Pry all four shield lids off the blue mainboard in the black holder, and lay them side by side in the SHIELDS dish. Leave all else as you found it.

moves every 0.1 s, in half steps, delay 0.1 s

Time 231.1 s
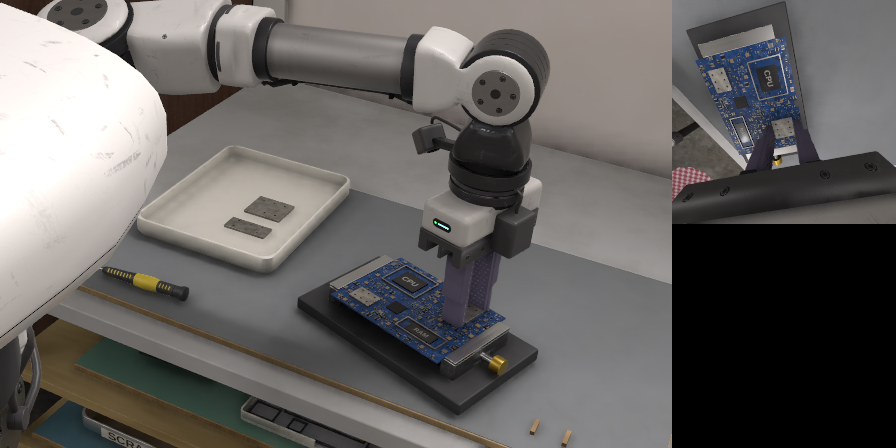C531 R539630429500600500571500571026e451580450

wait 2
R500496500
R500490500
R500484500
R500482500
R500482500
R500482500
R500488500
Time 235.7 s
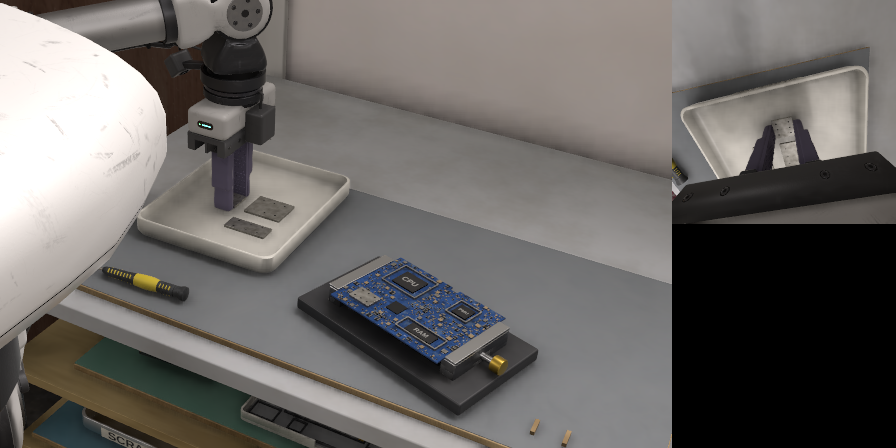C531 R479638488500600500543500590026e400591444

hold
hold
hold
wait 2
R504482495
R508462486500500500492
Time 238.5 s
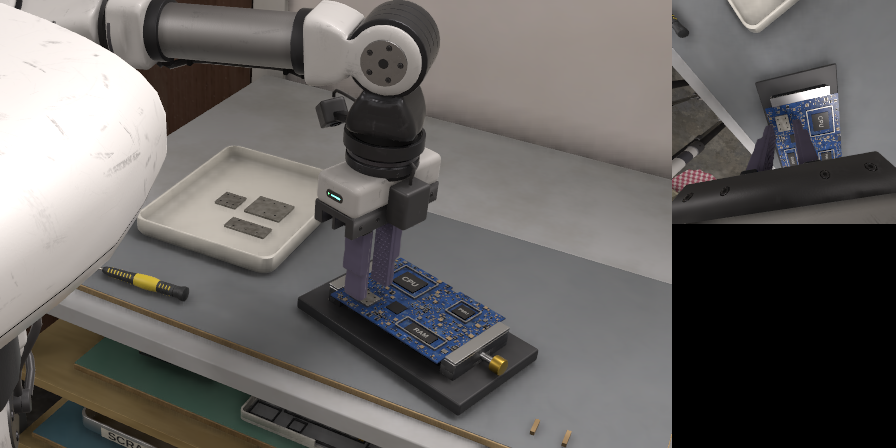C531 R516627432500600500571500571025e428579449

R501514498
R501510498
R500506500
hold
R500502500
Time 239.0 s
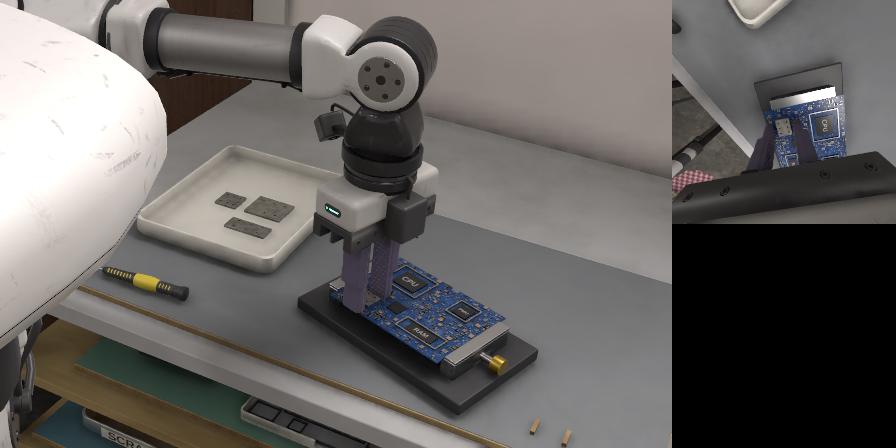C531 R516630432500600500571500571025e428580450

R500502500500500500475
hold
hold
R500502500500500500500
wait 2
R500496500
R499490502
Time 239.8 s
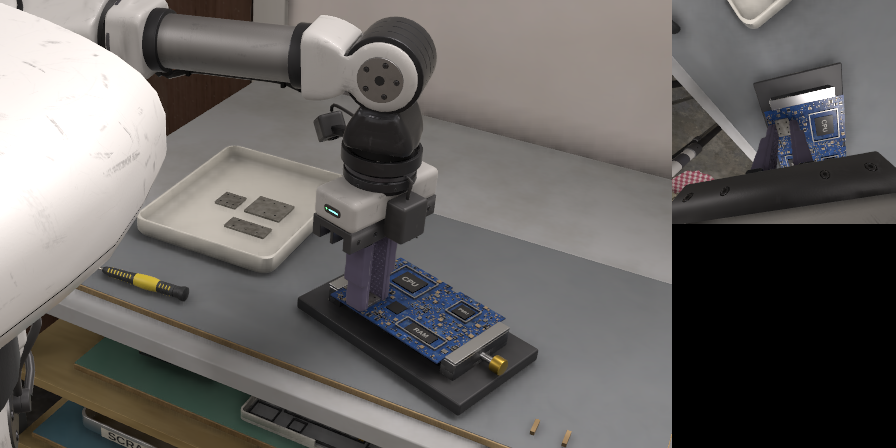C531 R516630432500600500571500571017e427580450

R499484502
R500484500
R501482498
R500480500
hold
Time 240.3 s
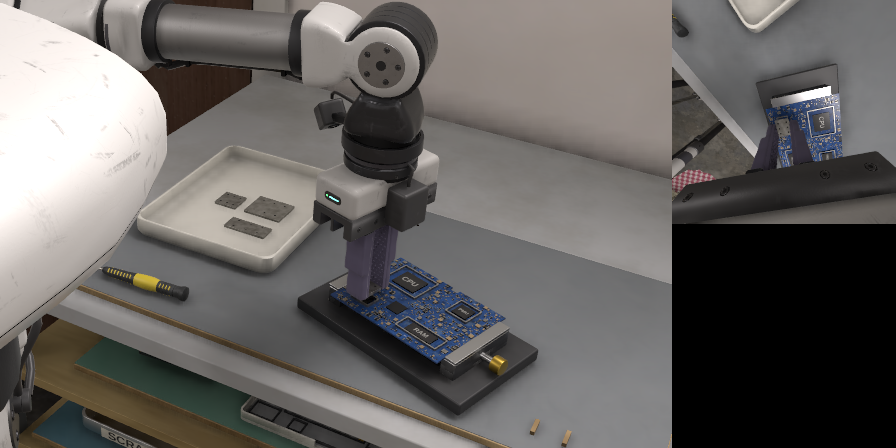C531 R516626432500600500571500571017e427578449

R500496500
hold
hold
R485498516500496500500
R467498538500490500500
R447496560500486500500
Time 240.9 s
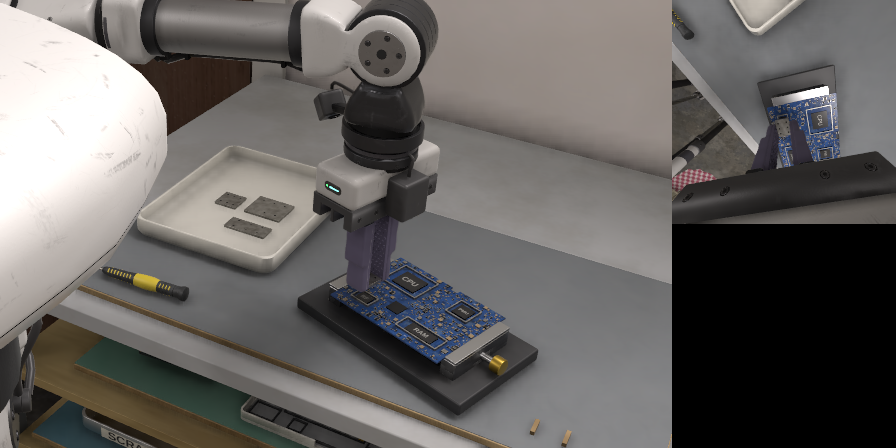C531 R515625433500600500570500572017e426578449

R435496574500484500500
R429496582500484500500
R425498584502484501500
R425502584502484501500
R428506583500484500500
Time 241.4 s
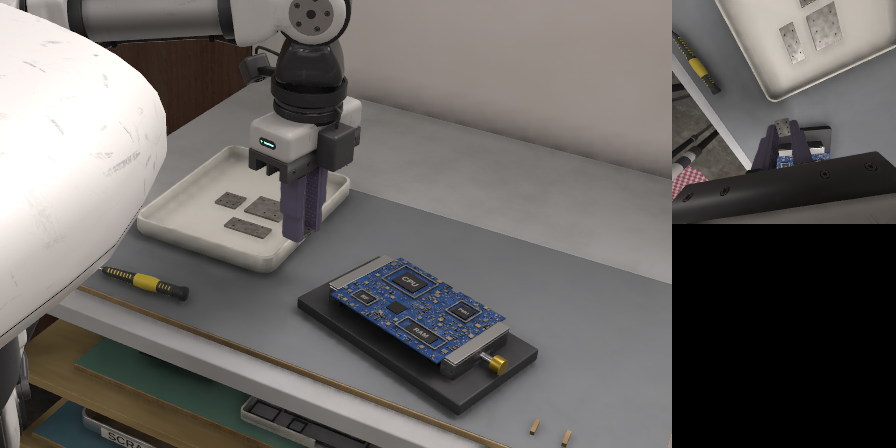C531 R498624453500600500559500581017e409581445

R429510582500484500500
R430514580502484501500
R440518567502484501500
R453522552500488500500
R472520534500492500500
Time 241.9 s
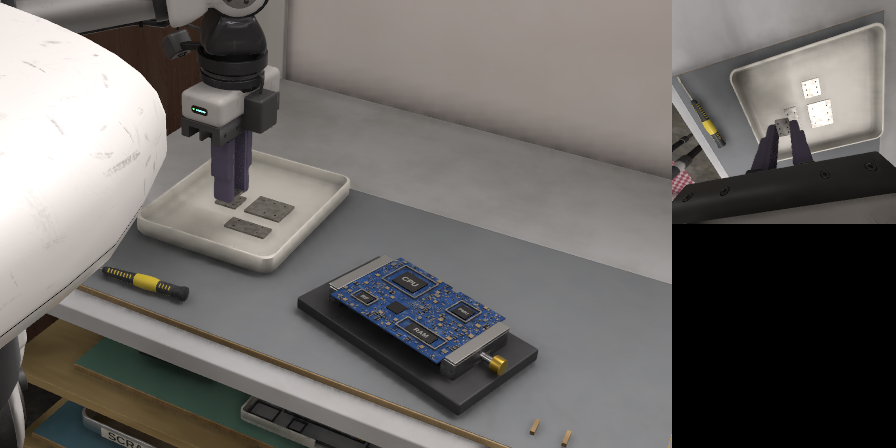C531 R479627474500600500546500589017e396586440

R486516519
hold
R499502502
hold
hold
R501514498
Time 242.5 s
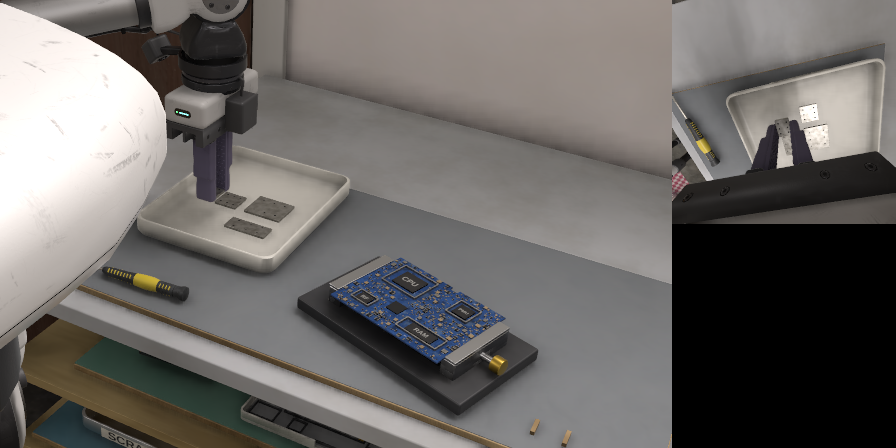C531 R475630479500600500543500590017e394588440

R501528498
R500532500
R500528500
R500520500
R500510500
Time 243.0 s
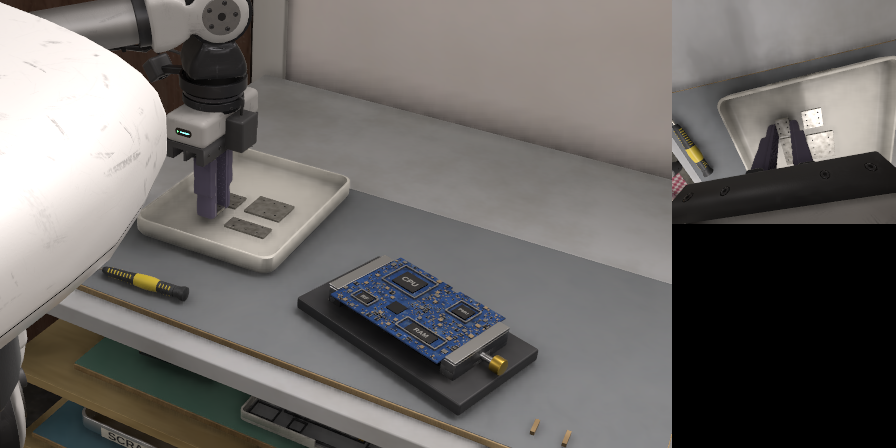C531 R475636478500600500543500590017e394591440

R500504500
hold
hold
hold
R500500500500498500510
R500500500500498500507
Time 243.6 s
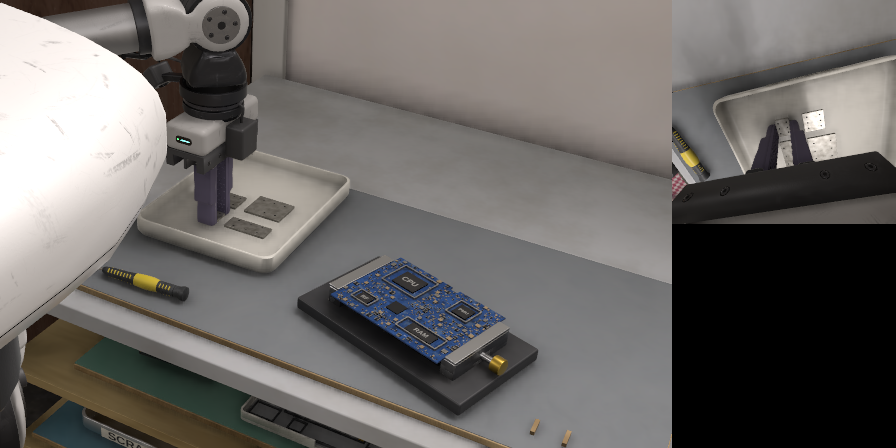C531 R475638478500600500543500590017e393591440

hold
hold
hold
hold
hold
hold
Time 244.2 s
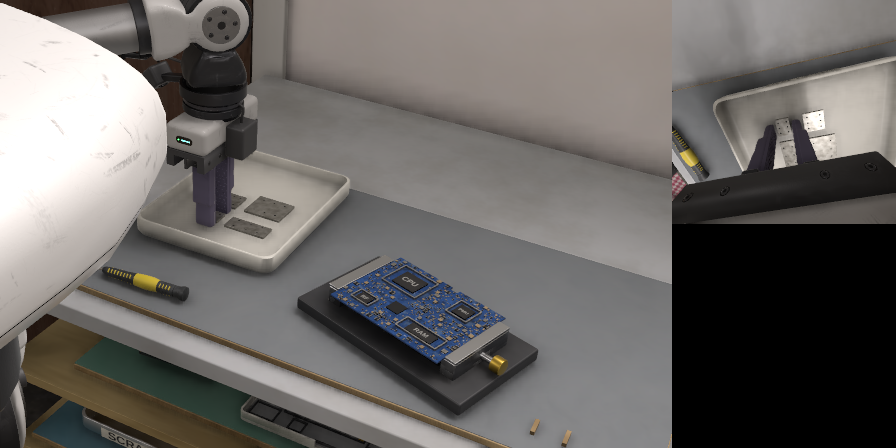C531 R475638478500600500542500591024e393591440

R500490500
R500474500
R498454496500500500540
R497434490500500500540
R494428485500500500540
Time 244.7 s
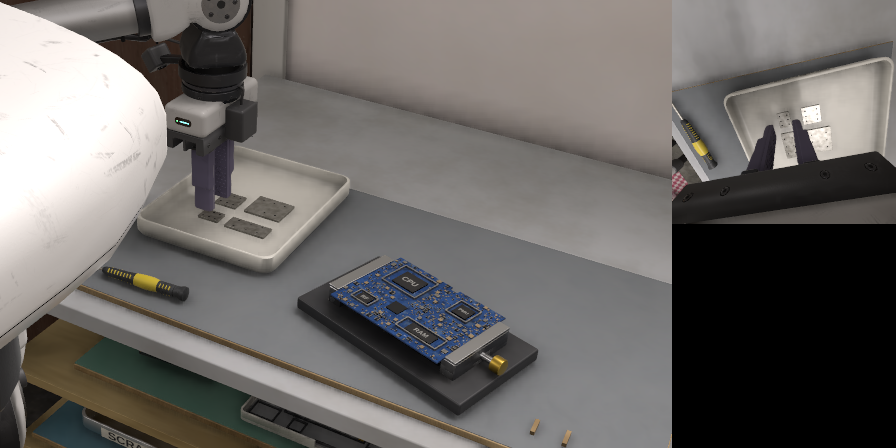C531 R475631478500600500542500591024e394589440

R492432477500500500540
R492448474
R493466480
R494484488
hold
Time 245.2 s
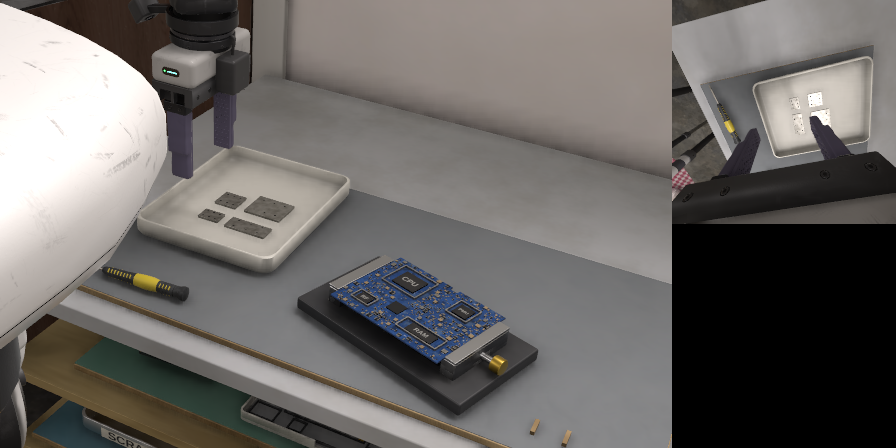C531 R473616473500600500542500591070e393581436

hold
hold
R500500500
hold
hold
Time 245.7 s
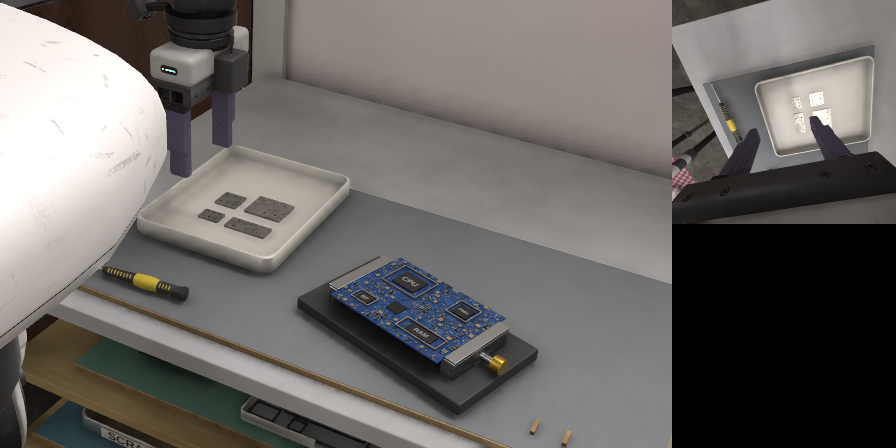C531 R473616472500600500542500591070e392581436

hold
hold
hold
hold
hold
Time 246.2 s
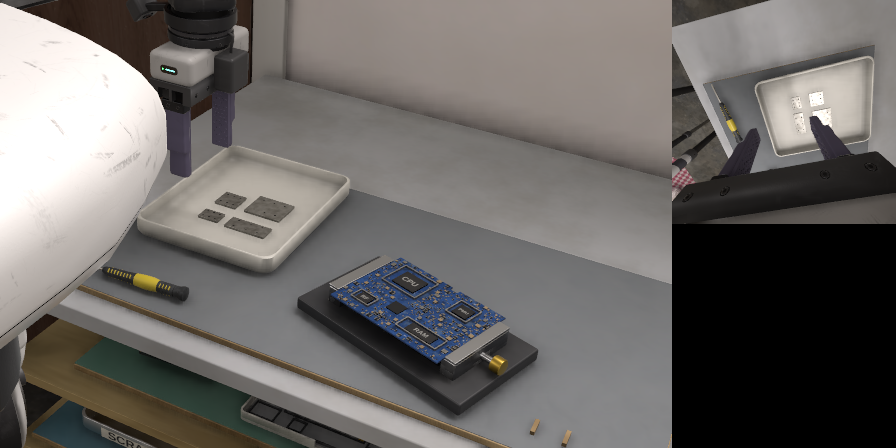C531 R473616472500600500542500591070e392581436

done
